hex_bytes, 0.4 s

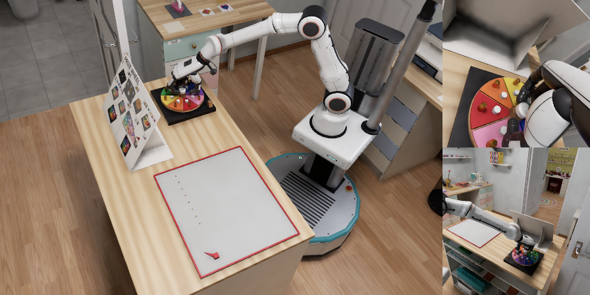R -115 1199 1366, -4 100 0, -100 -4 -7, 22, tips 24 36 155, 24 94 156, 9 64 89, -14 61 79, -31 59 72. Base. Camera 1267, 4 75 66, 100 -5 0

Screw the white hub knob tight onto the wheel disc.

6C37FC807800800800DB68008008008077F27FD8008008008117FA8057EB801800800800800
